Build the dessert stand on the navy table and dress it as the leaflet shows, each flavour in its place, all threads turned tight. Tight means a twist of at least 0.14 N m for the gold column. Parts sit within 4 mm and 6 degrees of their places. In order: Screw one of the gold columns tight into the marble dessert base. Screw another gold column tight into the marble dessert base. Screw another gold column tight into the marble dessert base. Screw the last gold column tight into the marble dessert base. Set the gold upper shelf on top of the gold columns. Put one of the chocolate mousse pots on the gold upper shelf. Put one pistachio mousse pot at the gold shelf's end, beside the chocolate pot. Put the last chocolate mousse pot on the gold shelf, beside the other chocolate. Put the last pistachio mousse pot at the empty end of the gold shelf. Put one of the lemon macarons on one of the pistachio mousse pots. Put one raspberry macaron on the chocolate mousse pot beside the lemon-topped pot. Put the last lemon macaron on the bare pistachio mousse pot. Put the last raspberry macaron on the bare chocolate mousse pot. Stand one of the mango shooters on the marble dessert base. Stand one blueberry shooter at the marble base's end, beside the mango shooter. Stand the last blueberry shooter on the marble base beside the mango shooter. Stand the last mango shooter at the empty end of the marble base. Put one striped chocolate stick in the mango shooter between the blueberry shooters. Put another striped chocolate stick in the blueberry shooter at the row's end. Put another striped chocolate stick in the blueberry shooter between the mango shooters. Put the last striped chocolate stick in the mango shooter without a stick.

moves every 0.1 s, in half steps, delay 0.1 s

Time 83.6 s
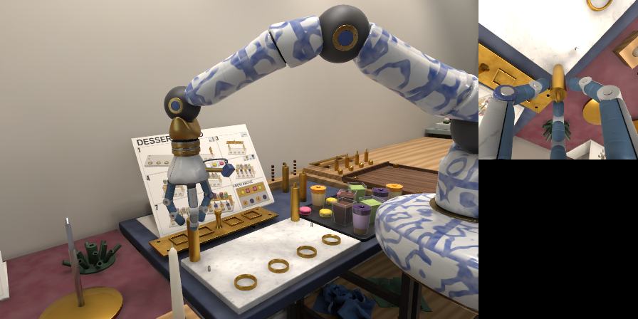C513 R470572417499600501440500420033t500476646i521513647m479512646e546481401

R500500500500388498500
R500500500500388500500e502496518
R500498500500388500500
R502498500500388500500
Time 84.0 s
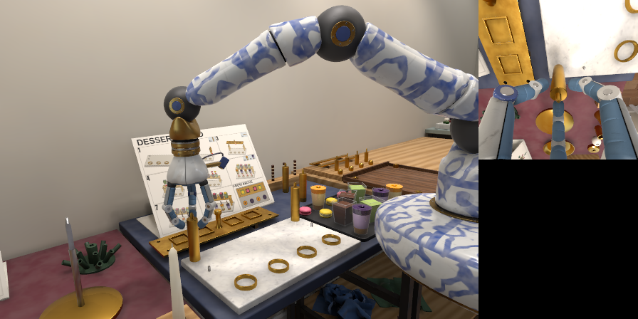C513 R470572417499600501526501403033t500476646i521513647m479512646e546480407

R500500502500388500500
R500500500500388500500
R500500500500388498500
R500500500500396498500
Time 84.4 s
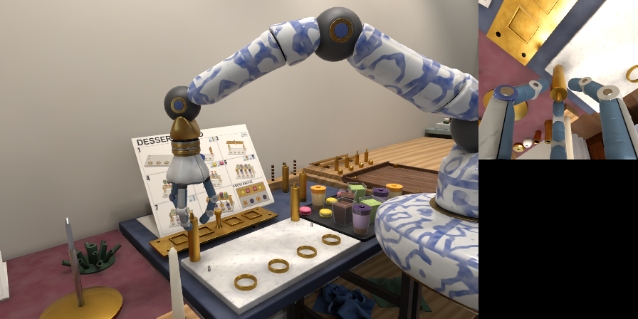C513 R470572417499600501583501444033t500476646i521513647m479512646e546480412

R500500500500434500500
R500498500500474502500
hold
hold
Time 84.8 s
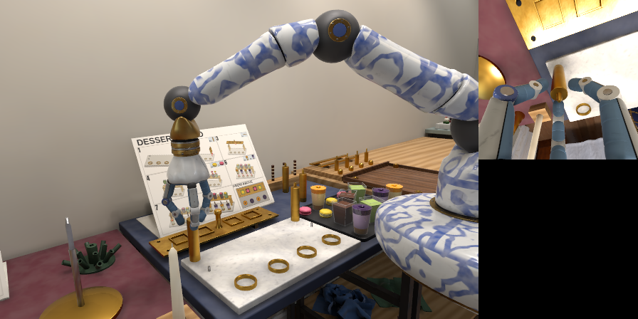C513 R470572417499600501598501481033t500476646i521513647m479512646e547480415

Rt500503500i497498500m502499500
Rt500505500i496497500m504498500
Ri496497500
Rt500505500i495497500m504497500
Rt500505500i495497500m504497500
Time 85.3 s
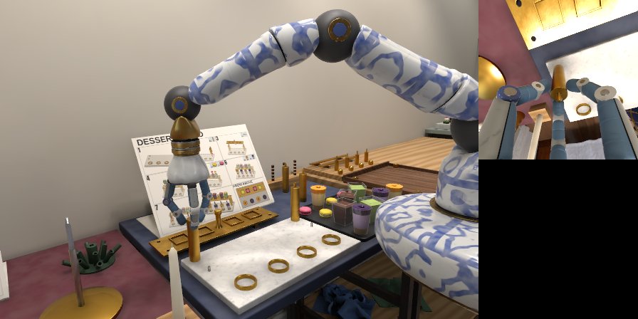C513 R470572417499600501598501481026t500480646i518511647m482511646e547480415

Rt500505500i499500500m504497500
Rt500505498i492496496m506496497
Rt500514492i480488488m518489489
Rt500518489i475485483m523487484
Ri476486484m522488485
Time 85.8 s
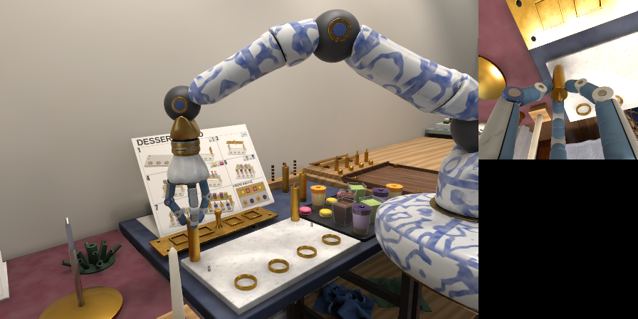C513 R470572417499600501598501481020t500483647i516510647m484509646e547480415

R502498500500508500500i477486485m522488486
R502498500500544500500t500517491
R500498500500586500500i477487485
R500498500500606500500t500519490i475486484m523488485
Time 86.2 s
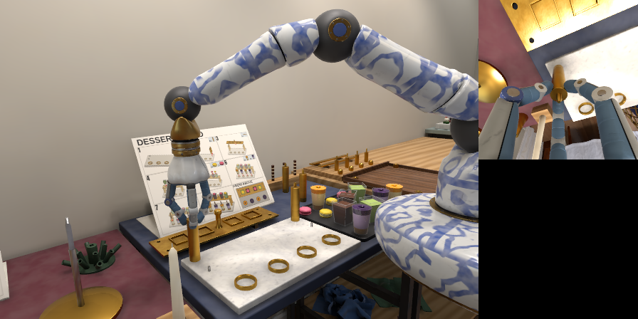C513 R470572417499600501595501468019t500483646i516509646m485509646e547480415

R502498500500610500500t500521488i472485481m525486482
R502498500500610502500t500523486i470483478m528484479e500498469
R502498500500612502500t500524485i469483476m529484478
R502498500500612502500
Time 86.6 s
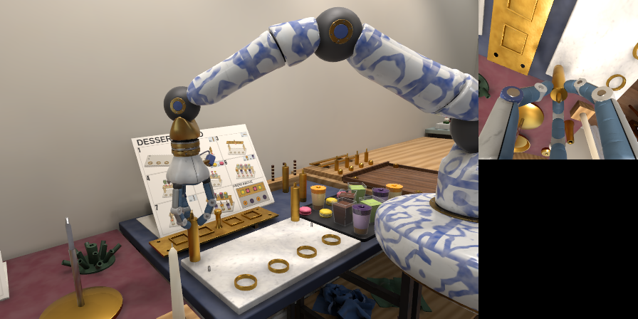C513 R470572417499600501536502407018t500484646i516509646m485508646e546480408

R500498500500612500500i469483477
R500498498500610500500
R500498498500610502500
R500498498500612502500e498504472
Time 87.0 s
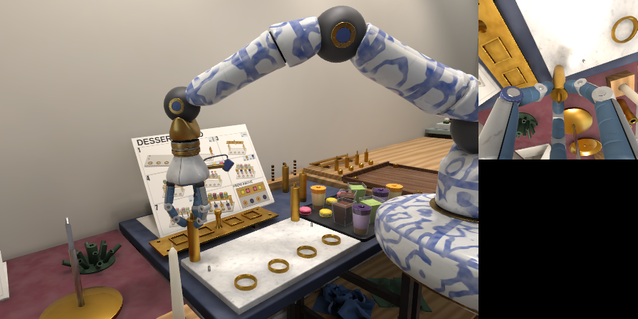C513 R470572417499600501467501406018t500484646i516509646m485508645e546481405

R500498498500612502500
R500498498500612502500
R500498500500612502500
R500498500498610502500
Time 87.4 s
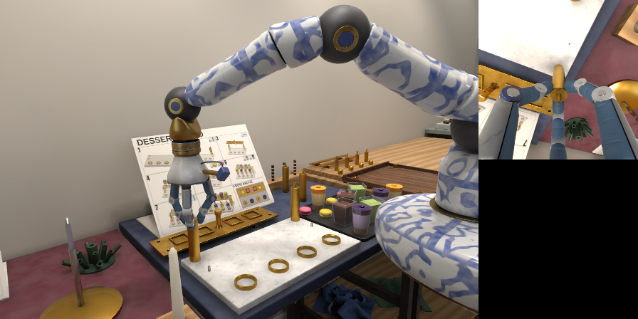C513 R470572417499600502409500459018t500484646i515509646m485508646e546482400

R500498498500610502500e497510474
R498498498500612500500
R498496498500612500500
R498496500500610502500
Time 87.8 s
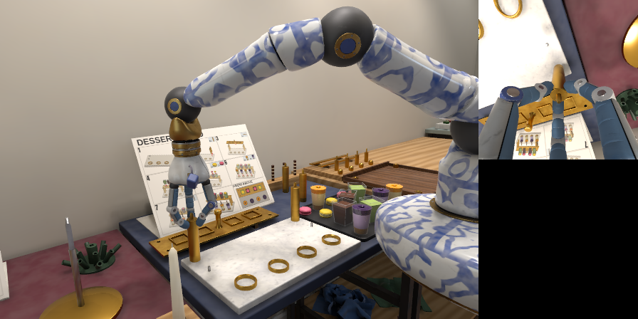C513 R470572417500600501407499537018t500484645i515509646m485508646e545484395

R498498500500610502500e499510474
R498496500500612502500
R498496500500612502500
R498496500500610502500
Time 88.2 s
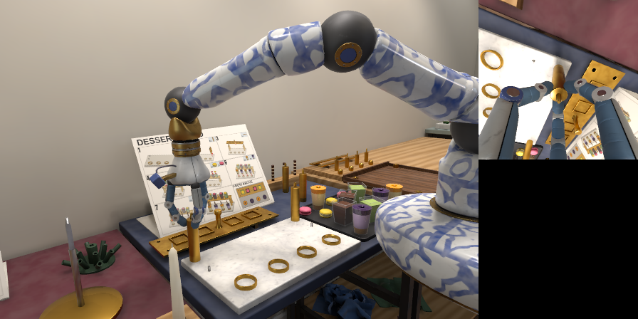C513 R470572417499600501462499593018t500484645i515509646m485508646e544486391

R498496502500608502500
R500496502500600502500e498514480
R500496502500588500500
R500496502500578500500
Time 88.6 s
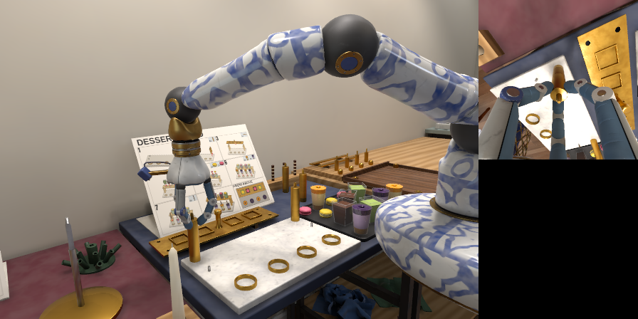C513 R470572417499600501537500593018t500484645i515509646m485508646e544489387

R500496502500570500500
R500496502500564502500
R500496502500556502500
R500496502500552500500
